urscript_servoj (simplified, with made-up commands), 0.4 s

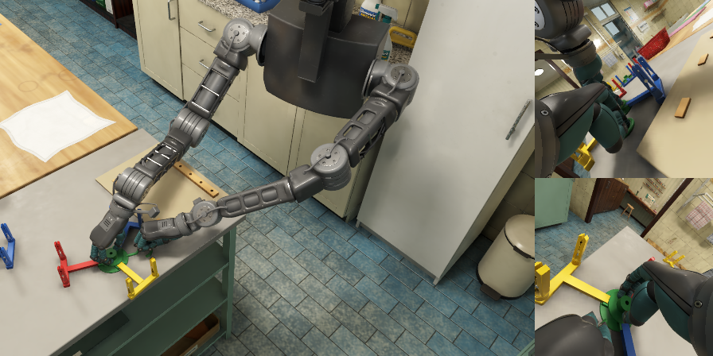R joints 39 12 -13 71 1 -74 27, 716 -291 31, 0 -1 -100, 95 -32 1, 21, tips 0 28 122, 24 60 124, 7 68 124, -10 43 56. L joints 71 -9 -105 45 35 -8 47, 648 -241 11, 34 -32 -89, -50 74 -45, 0, tips 21 -44 80, 17 -49 125, 6 -44 75, -10 -40 67. Torso joints 359. Base. Camera 1269 327 1149, -66 -24 -72, -41 91 8
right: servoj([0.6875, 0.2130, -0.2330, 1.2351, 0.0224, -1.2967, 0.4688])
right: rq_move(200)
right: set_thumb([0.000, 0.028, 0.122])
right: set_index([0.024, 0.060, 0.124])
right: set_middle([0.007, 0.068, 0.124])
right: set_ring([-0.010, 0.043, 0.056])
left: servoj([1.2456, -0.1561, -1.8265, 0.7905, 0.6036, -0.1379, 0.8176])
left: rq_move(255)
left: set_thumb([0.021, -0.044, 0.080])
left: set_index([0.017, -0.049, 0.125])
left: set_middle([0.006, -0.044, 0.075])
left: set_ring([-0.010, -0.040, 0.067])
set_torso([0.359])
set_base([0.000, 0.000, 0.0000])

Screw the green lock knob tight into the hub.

right: servoj([0.7074, 0.2102, -0.3391, 1.1691, -0.0966, -1.3998, 0.8456])
right: rq_move(203)
right: set_thumb([0.015, 0.030, 0.124])
right: set_index([0.024, 0.063, 0.125])
right: set_middle([0.006, 0.064, 0.124])
right: set_ring([-0.010, 0.041, 0.061])
left: servoj([1.2277, -0.1411, -1.8017, 0.8176, 0.5731, -0.1609, 0.8162])
left: set_thumb([0.021, -0.044, 0.081])
left: set_index([0.017, -0.050, 0.125])
set_torso([0.358])
set_base([0.000, 0.000, -0.0002])
